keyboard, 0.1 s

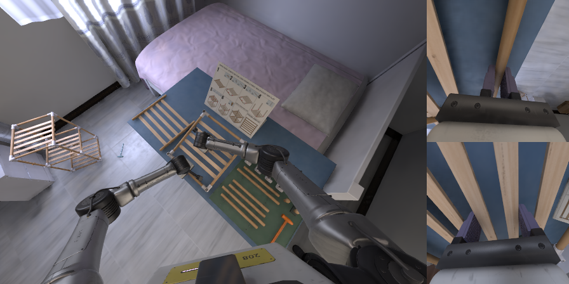R -22 808 294, 19 96 22, 63 -29 72, 70. L -156 848 144, 0 100 0, -66 0 -75, 14. Base. Camera 875, 0 93 36, 100 0 0

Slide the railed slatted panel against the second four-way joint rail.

R> d1 s1 x10 L> x14
